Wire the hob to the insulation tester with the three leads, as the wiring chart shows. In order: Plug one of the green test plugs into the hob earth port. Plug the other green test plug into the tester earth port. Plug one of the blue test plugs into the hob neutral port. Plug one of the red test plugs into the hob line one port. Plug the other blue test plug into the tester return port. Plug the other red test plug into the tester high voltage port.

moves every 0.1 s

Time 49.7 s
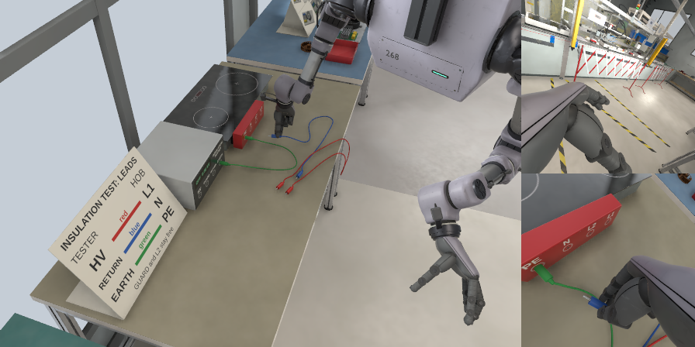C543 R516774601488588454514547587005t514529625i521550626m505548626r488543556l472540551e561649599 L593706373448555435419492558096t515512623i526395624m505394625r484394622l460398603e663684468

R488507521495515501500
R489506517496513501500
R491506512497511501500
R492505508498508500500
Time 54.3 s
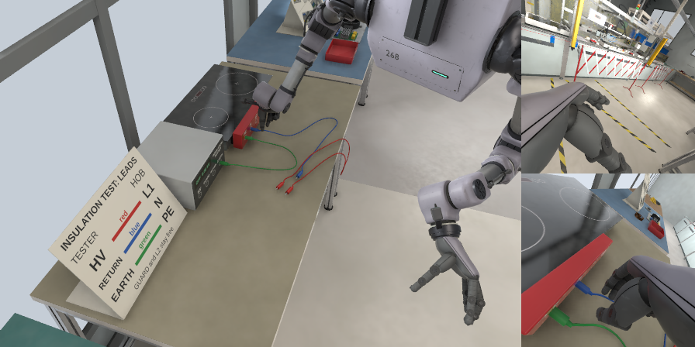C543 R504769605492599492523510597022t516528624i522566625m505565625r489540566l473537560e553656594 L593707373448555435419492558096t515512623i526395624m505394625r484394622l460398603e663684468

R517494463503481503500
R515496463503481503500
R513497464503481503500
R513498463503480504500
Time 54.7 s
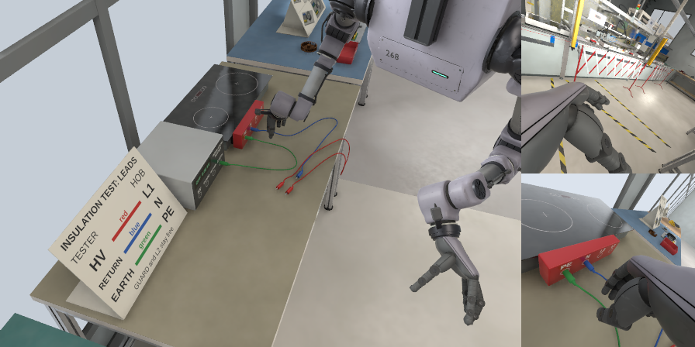C543 R510767590490599495496505600022t515528624i522566625m505565625r489540566l473537560e567659591 L593707373448555435419492558096t515512623i526395624m505394625r484394622l460398603e663684469

R512499464503480504500
R510500465503481504500
R510500466502481505500
R510501467502481505500
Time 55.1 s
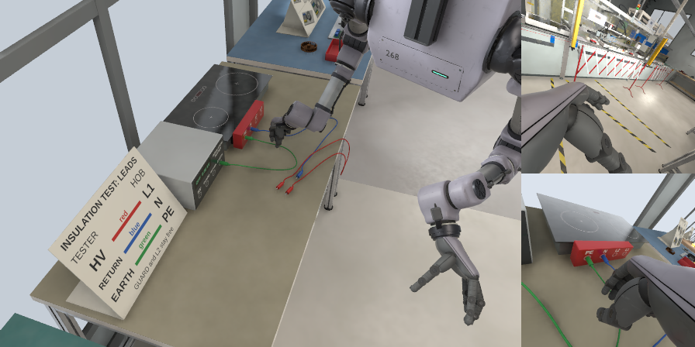C543 R514766576485599496468499595022t515528624i522566625m505565625r489540566l473537560e580663583 L593707373448555435419492558096t515512623i526395624m505394625r484394622l460398603e663684469

R510501468502480505500
R509502468501480505500
R509502468501481505500
R510503469500481505500
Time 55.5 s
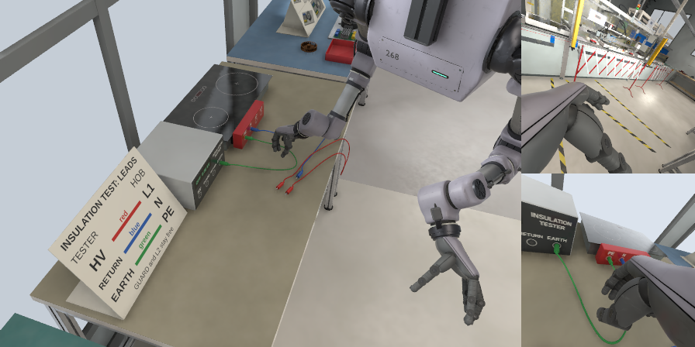C543 R518767562480598494443493582022t515528624i522566625m505565625r489540566l473537560e590666576 L593707373448555435419492558096t515512623i526395624m505394625r484394622l460398603e663684469

R509503469500481505500
R510504472500482504500
R509505474499484504500
R508505478499486503500
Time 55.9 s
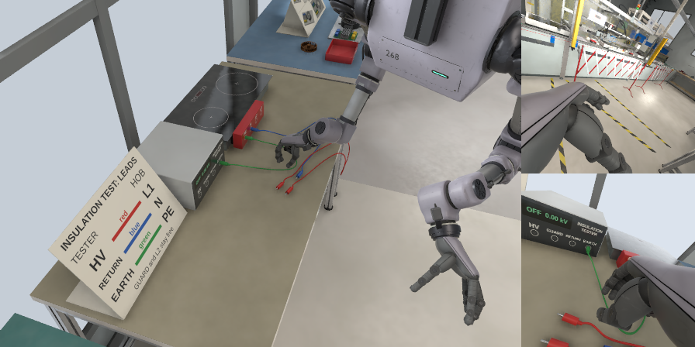C543 R521768549476596489425488565022t515528624i522566625m505565625r489540566l473537560e595666572 L593707373448555435419492558096t515512623i526395624m505394625r484394622l460398603e663684469

R506504484499489502500
R504503489499493502500
R502502495499496501500
hold
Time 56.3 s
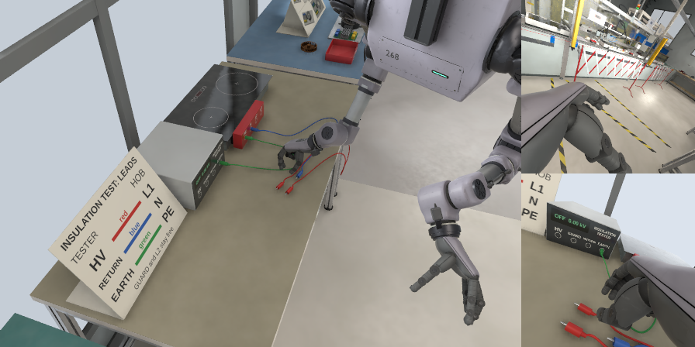C543 R523769544475596486418487556022t515528624i522566625m505565625r489540566l473537560e595667571 L593707373448555435419492558096t515512623i526395624m505394625r484394622l460398603e663684468

R500500501
hold
R500500500
R498502499501501497500
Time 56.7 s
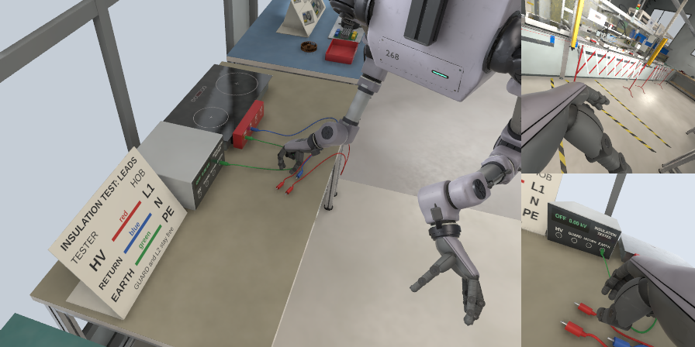C543 R523770544475596486418487556022t515528624i522566625m505565625r489540566l473537560e595666571 L593707373448555435419492558096t515512623i526395624m505394625r484394622l460398603e663684468

R495504497501503494500
R493507495502504491500
R492510495502504488500
R492515495502504487500
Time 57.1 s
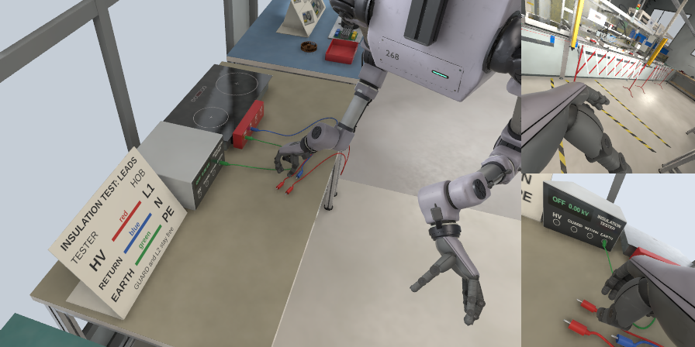C543 R521773543489599489420498560022t515528624i522566625m505565625r489540566l473537560e594670568 L593707373448555435419492558096t515512623i526395624m505394625r484394622l460398603e663684468

R492518495502504488500
R494522496502503490500
R496524497502502493500
R498522499501502496500
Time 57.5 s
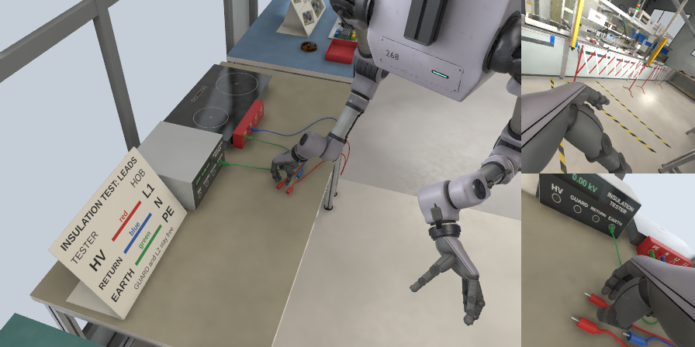C543 R519783541501600491422507563022t515528624i522566625m505565625r489540566l473537560e588676562 L593707373448555435419492558096t515512623i526395624m505394625r484394622l460398603e663684469

R499518499501501498500
R500513500
R501510500
Rm500504502
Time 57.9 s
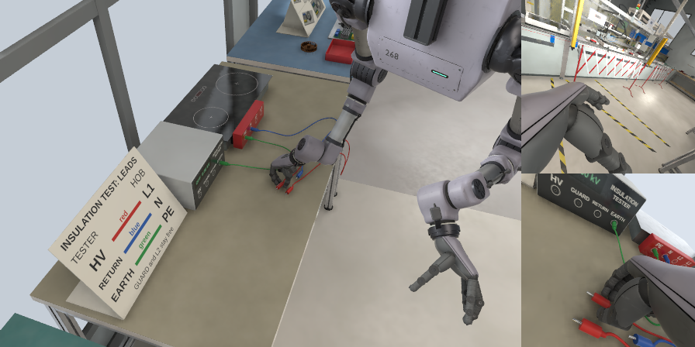C543 R518786542501600492423506563018t515528624i522561624m505561623r489540566l473537560e585679560 L593707373448555435419491558096t515512623i526395624m505394625r484394622l460398603e663684469

Ri500505502
Rm500507503
Ri501506502
Rt500502500i500505502m500504503
Rt500505500i500500502m500499502
hold
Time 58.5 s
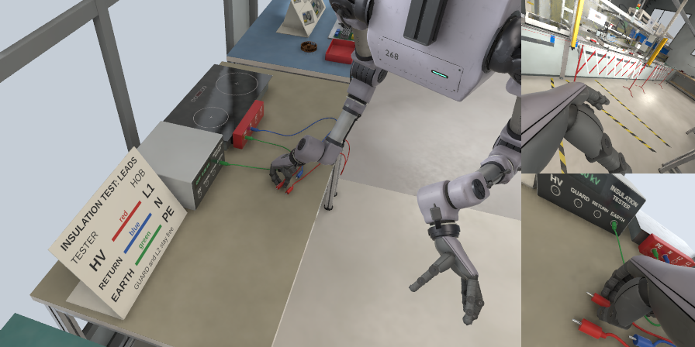C543 R518786542501600493423505563014t515531624i522560624m505560624r489540566l473537560e585679560 L593707373447555435419491558096t515512623i526395624m505394625r484394622l460398603e663684468

R504509498t500505500i500499501m500498502
Rt500505500i500498501m500498501
Rt501500500m500498501
Ri500498501m500503501
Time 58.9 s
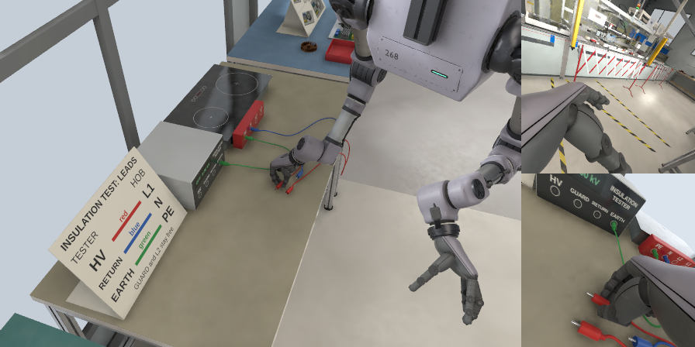C543 R517786542501600493423505563011t515532625i521558625m505557624r489540566l473537560e585679560 L592707373447555435419491558096t515512623i526395624m505394625r484394622l460398603e663684468

Rt501507498i500501500m500501500
Rt501518494i500496498m500496498r500500498l500500498
Rt503527490i499491496m500491496r500500497
Rt503527489i499489496m500489496r500500497l500500497
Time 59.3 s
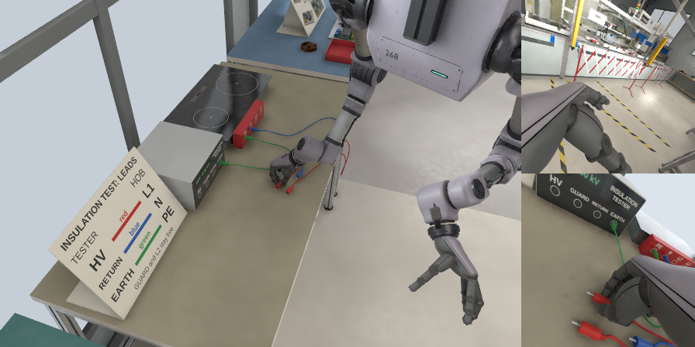C543 R517786542501600493423505563007t515536624i522559624m505557623r489540564l473537558e585679560 L593707373447555435419491558096t515512623i526395624m505394625r484394622l460398603e663684468

Rr500500497
Rr500500497l500500498
Rr500500497l500500498
Rr500500497l500500498
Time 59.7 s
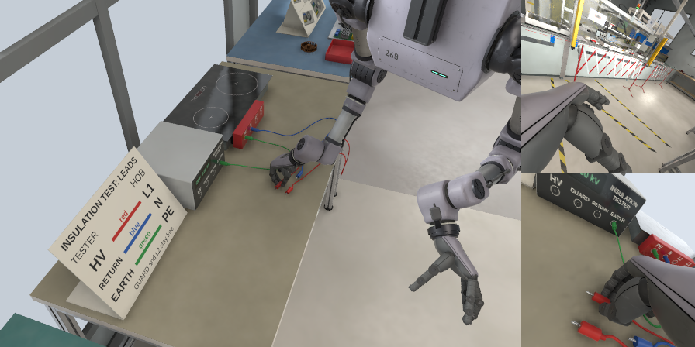C543 R517786542501600493423505563007t515536624i522559624m505557624r489540560l473537555e585679560 L593707373447555435419491558096t515512623i526395624m505394625r484394622l460398603e663684468

hold
Rr500501497l500501498
hold
R506507497
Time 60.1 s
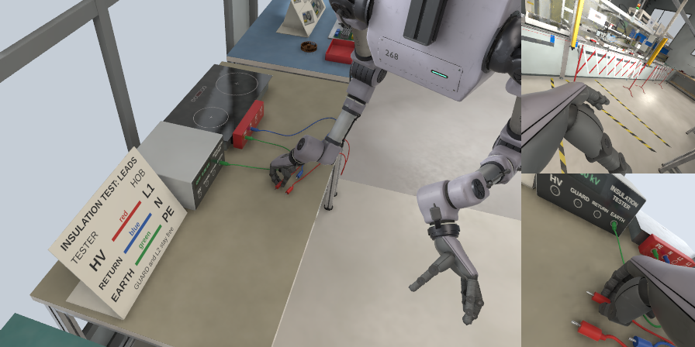C543 R517786542501600493423505563007t515536624i522559624m505557624r488541557l473538553e585679560 L593707373447555435419491558096t515512623i526395624m505394625r484394622l460398603e663684468

R506500499498503498500r500501499l500501498
R506491503498506498500
R505482514499510499500
R502477525500513500500t502518493i499491497m500492496r500502499l500501499
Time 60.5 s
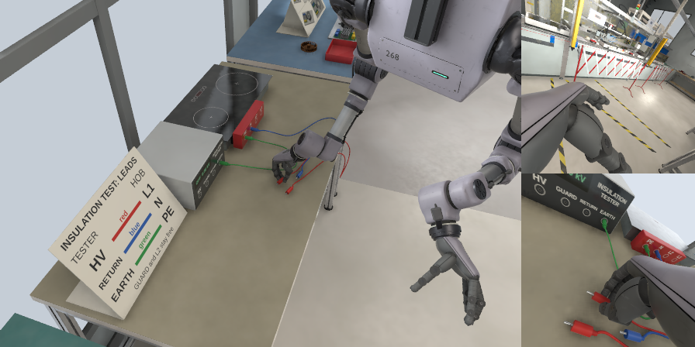C543 R520781545502600491430508571007t515537624i522560625m505558625r488542556l472539551e587677563 L593706373448555435419491558096t515512623i526395624m505394625r484394622l460398603e663684468

R503479535499516499500t502519493
R504482542499519499500t503521492i499489497m500491496
R505487547500519499500t503519493i499490497
R505491548500519499500
